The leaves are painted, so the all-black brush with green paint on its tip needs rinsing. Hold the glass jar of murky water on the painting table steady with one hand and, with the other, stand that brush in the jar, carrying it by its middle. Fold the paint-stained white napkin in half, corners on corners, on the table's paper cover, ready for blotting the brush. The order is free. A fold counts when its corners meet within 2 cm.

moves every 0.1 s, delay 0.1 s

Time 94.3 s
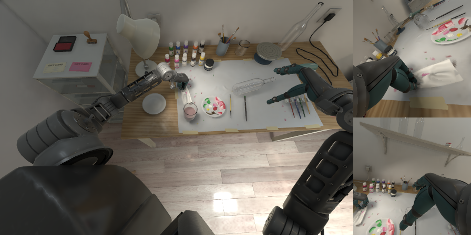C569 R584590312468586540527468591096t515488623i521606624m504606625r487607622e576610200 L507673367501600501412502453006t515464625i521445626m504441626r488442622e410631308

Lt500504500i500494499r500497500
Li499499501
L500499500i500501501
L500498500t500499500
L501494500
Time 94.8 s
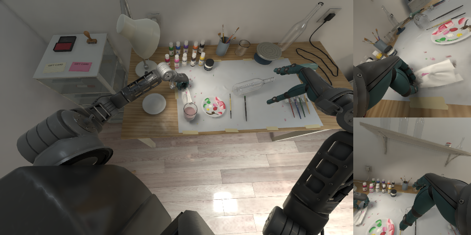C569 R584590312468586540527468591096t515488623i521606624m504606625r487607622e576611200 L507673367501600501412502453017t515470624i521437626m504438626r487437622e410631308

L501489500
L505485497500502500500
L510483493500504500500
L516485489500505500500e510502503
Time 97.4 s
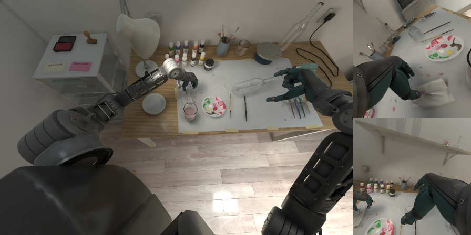C569 R585592313468585542532468589054t515499624i515594625m506543575r490540566e575612200 L518662360502600501407502462058t515490625i521417626m504416626r487415622e416631311

R507523505499512503500t501513483i501489483 L496486496496497497500t500511498r500490499
R507525505499513504500t501509485i502491490 L495485495495495496500i500494499r500492499
R508524505499513503500t501511491i502490496 L494486494494494495500
R508525505499513503500t500511497i501490500 L492487492493494494500
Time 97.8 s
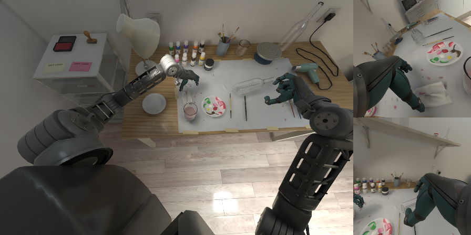C569 R588601315472585545549472583031t516514610i516577608m506543575r490540566e572617198 L516656359506600496409504458096t515512623i521397625m503394625r487395622e415631310

R508524505499513503500t501510499i500495500e493509497 L491488491493493493500
R508524505499513503500t501508500i501495500e498505495 L490489491492493493500
R509524505499513503500t500497499i501498499m500500499e499503496 L490490490492493494500
R509524505499513503500t500502498i502492497m500500497r500500498e497504498 L490491489493493494500
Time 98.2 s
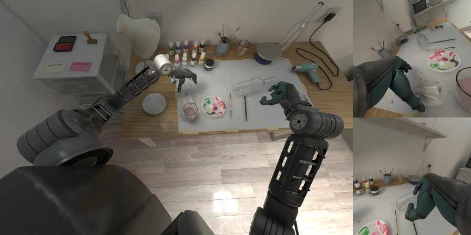C569 R591612317477584549565476572015t517526607i517568608m506543575r490540566e570621197 L513651355517598487415508448096t515512623i522394624m503394625r487393622e410632306

R508523506500513503500t500500499i500498500m500501500r500500501e498502499 L489493488493493493500
R508524506499513503500t500502500m500500501r500500501e498502501 L489494487492493493500
R509523506499513503500t500501501i499501501r500500501e497501503 L489495487492493494500
R508522506499513503500t501506499i501494498m500500499r500500498e498500504 L490496487493493494500
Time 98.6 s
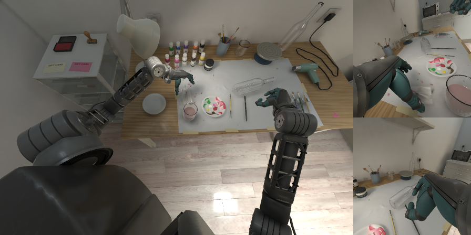C569 R595622320483584552579480558012t517527606i518564607m506544574r490540566e569622196 L509647349528594479422509439096t515512623i522394624m503394625r487393622e405635299

R508523506499513503500t501502500i500501500m500501500r500499500e500497504 L489497486493493493500
R509524506499513503500t500501500r500500501e501496505 L489498485493493493500
R509523506499513503500m500500501r500500501e498497507 L490498485492493494500
R509523506499513503500e493501510 L491499485492494494500
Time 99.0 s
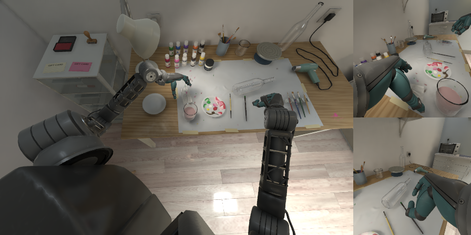C569 R599632322489584554589485542009t518530606i518564607m506544574r490540566e569621199 L504645343540588473430510429096t515512623i522394624m503394625r487393622e401638288

R509523506499513503500e489502513 L491501485493494493500
R508524506499513503500e488502514 L492503484493493493500
R508524506499513502500 L493503483493493494500
R508523506499513502500 L495504484492493494500
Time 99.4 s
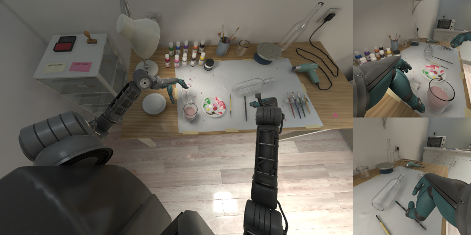C569 R603642325495584554596490525010t517529606i518565607m506544574r490540566e565621204 L501645336551580468438508422096t515512623i522394624m503394625r487393622e398640276

R508523506499513503500 L497506484492493493500
R507524505499513503500 L500509485493493493500
R506524504499513503500e491492518 L502510486493493494500
R505524504499513503500e494488517 L504509488493494494500
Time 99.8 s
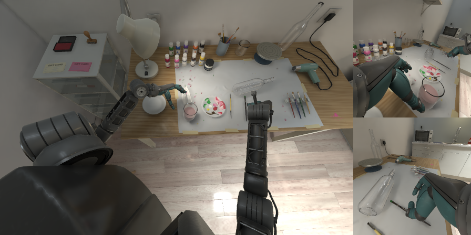C569 R607653328501585553600495506010t517529606i518565607m506544574r490540566e560620211 L500647329562571466448504415096t515512623i522394624m503394625r487393622e398642263

R504523504500512503500e496486518 L505508491494495495500e502500483
R503519503500510502500e496487515 L505507494496496496500e497498491
R502513501499507501500e497490511 L503505497498497498500e494497498
R500508500499504501500e498494507 L502503498499499499500e495498501
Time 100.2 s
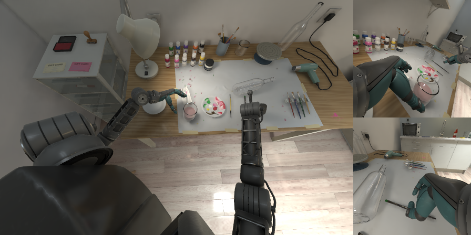C569 R609663329507585552599499488010t517529606i518565607m506544574r490540566e557615219 L502650326570563465455501411096t515512623i522394624m503394625r487393622e398642255

Le497499501
hold
R500500500500500500500
hold
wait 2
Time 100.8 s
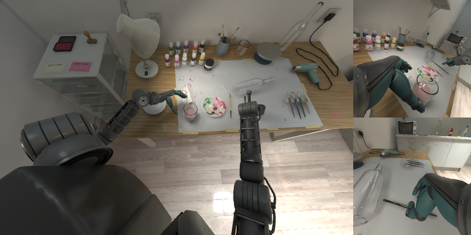C569 R609665329508586551599500485010t517529606i518565607m506544574r490540566e557613220 L502651325571562465456500410096t515512623i522394624m503394625r487393622e397641255

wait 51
R500503501 L502503499
R499508502 L505506498
R498515503e497493507 L509511496e499499503
R497520504e496490511 L513514494e495498507
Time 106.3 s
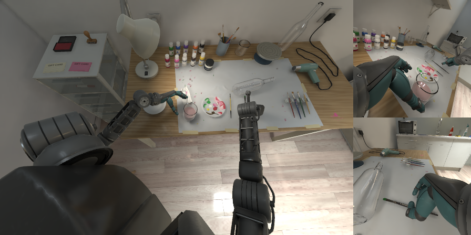C569 R608667330508586551599500485010t517529606i518565607m506544574r490540566e556613221 L504653324571562465456500410096t515512623i522394624m503394625r487393622e398642255

R498520504e493489513 L516516492e501501504
R499519502e490491513 L518517491e508504499
R500516500e490491512 L519515491e507503501
R500512500e490492511 L517512492e502501506
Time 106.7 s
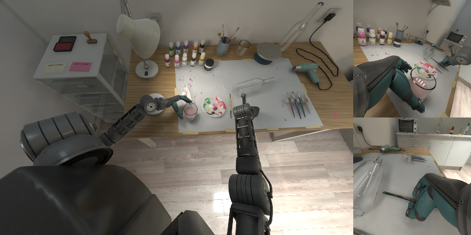C569 R608676331508586551599500485010t517529606i518565607m506544574r490540566e553609226 L511660321571562465456500410096t515512623i522394624m503394625r487393622e398642256

R500507501e492494509 L512508494e502501505
R500505501e495496506 L507506496e503502501
Rt500499501e497499503 L504503498e503502499
Le501500499
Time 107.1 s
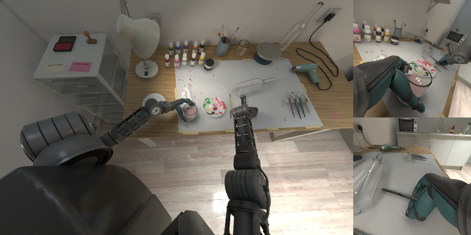C569 R608678332508586551599500485010t518529605i518565607m506544574r490540566e550606230 L516663318571562465456500410096t515512623i522394624m503394625r487393622e400643258

Ri499500501
Rt499499502
hold
hold
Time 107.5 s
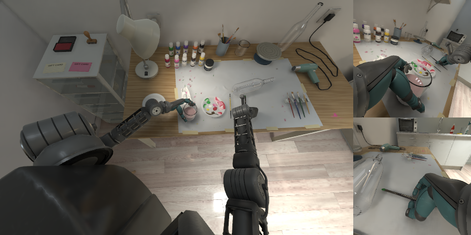C569 R608678332508586551599500485010t518529606i518565607m506544574r490540566e549605231 L516663319571562465456500410096t515512623i522394624m503394625r487393622e400643258

Ri499501501
Rt499498502
hold
hold
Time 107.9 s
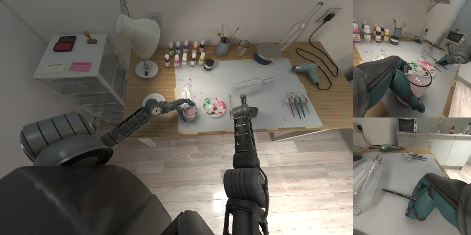C569 R608678332508586551599500485010t518529606i518565608m506544574r490540566e549605231 L516663319571562465456500410096t515512623i522394624m503394625r487393622e400643258

hold
hold
hold
hold
Rt499497502i499502501
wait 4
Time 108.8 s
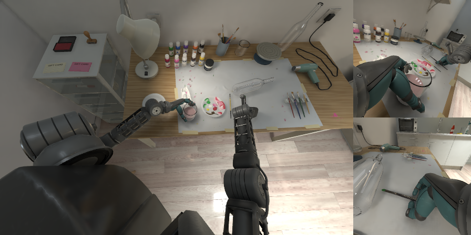C569 R608678332508586551599500485010t517529606i517565608m506544574r490540566e549605231 L516663319571562465456500410096t515512623i522394624m503394625r487393622e400643258

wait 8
Rt500497502
hold
hold
Rt500503501i501495500 Lt500483501i499516501m501513500r500512500
R498504498t500504500
R498503498 Lt500485501i500513500m500512500r500511500
Rt499503500i500495500 Li500504500m500512500r500511500
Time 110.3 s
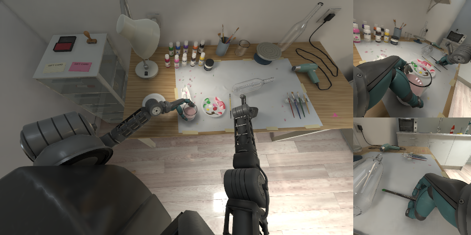C569 R608678332508586551599500485008t518530606i518562608m506544574r490540566e549605231 L516663319571562465456500410079t515499624i521407626m504404625r487402622e400643258

Ri500495500 Lt500496500i500502500m500501500r500508500
Rt499498500i500495500 Lt500491500i500504500
Ri501495500 Lm500498500
Ri500495500 Lt500490500m500501500
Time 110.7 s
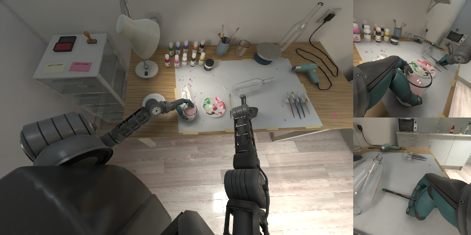C569 R608678332508586551599500485002t518533606i518557608m506544574r490540566e550606231 L516663319571562465456500410074t515497624i521409625m504408625r487411622e400643258

Ri501495500 Li500504501m500502500
R499502498t500502500i500499499m500500499r500500499
R498500498t500504499i500498498m500500497r500500497
R499498498t500505499
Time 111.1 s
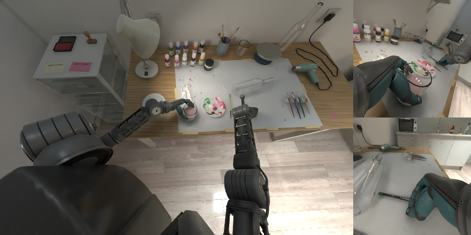C569 R608678332508586551599500485001t518532606i519552608m506543574r490540566e550606230 L516663319571562465456500410073t515496624i521409625m504407625r487411622e400643258

R500494497t499503499m500500497r500500497
R500490497t499501500i500498500m500500497r500500497 L500500500
R499486495499497498500m500500497r500501498e522507480
R497481494497494497500r500501498
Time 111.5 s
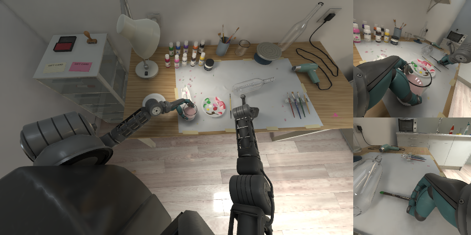C569 R608676330508586551599500485000t518535606i519553607m506544570r490540562e555609225 L516663319571562465456500410073t515496624i521409625m504407625r487411622e400643258

R496476492495491494500t500502499i501497498
R494473492494488492500
R492474492493486491500
R491473493493485491500
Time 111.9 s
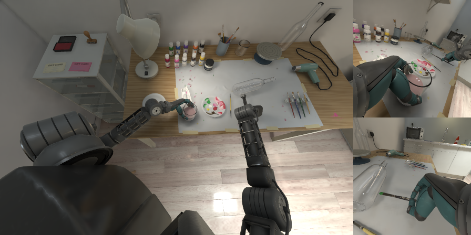C569 R606666327509588546600491498000t518535606i519553608m506544568r490541560e565610215 L516663318571562465456500410073t515496624i521409625m504407625r487411622e400643258

R489473494493485491500e520492483
R487474494493486491500e518490485
R485475496493486491500e515490488
R483476497493485491500
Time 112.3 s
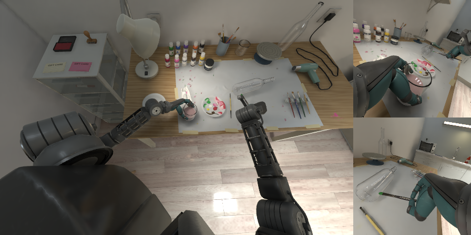C569 R601654324513591539595478521000t518535606i520553608m506544568r490541560e573608208 L516663318571562465456500410073t515496624i521409625m504407625r487411622e400643258

R482477497492485491500
R480478497492486492500
R478479499493486491500
R477480500493485491500
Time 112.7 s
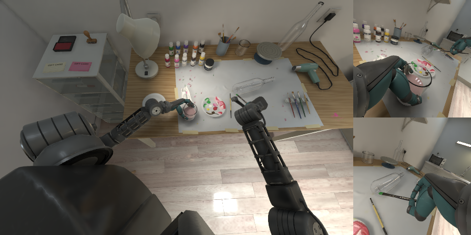C569 R593644322518593532585469543000t518535606i520553608m506544568r490541560e578603204 L516663318571562465456500410073t515496624i521409625m504407625r487411622e400643258

R477482500493485491500
R476483500493486491500e506485501
R474483501493486491500
R474484501492485491500 Lt501492501i499505500
